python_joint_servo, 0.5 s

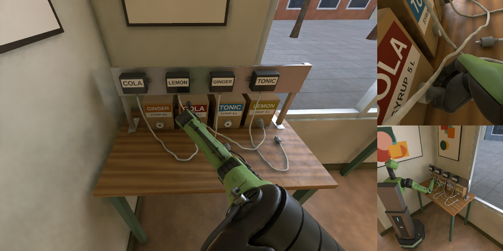R joints 24 38 79 -90 147, 548 -558 55, 67 -27 -69, -67 -63 -40, 20, tips 13 28 124, 26 62 126, 7 64 126, -10 43 56. Torso joints 716. Base. Head -46 40. Camera 110 -62 630, 53 -55 -65, -72 -70 0
arm.servo_j([0.417, 0.655, 1.373, -1.577, 2.558])
arm.gripper.move(0.020)
arm.move_thumb(0.013, 0.028, 0.124)
arm.move_index(0.026, 0.062, 0.126)
arm.move_middle(0.007, 0.064, 0.126)
arm.move_ring(-0.010, 0.043, 0.056)
torso.move(0.716)
base.move(0.000, 0.000, 0.000)
head.move(-0.800, 0.701)

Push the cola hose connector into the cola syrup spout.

arm.servo_j([0.426, 0.651, 1.363, -1.575, 2.552])
arm.gripper.move(0.036)
arm.move_thumb(0.015, 0.014, 0.124)
arm.move_index(0.026, 0.078, 0.125)
arm.move_middle(0.006, 0.080, 0.125)
arm.move_ring(-0.010, 0.042, 0.063)
head.move(-0.799, 0.701)
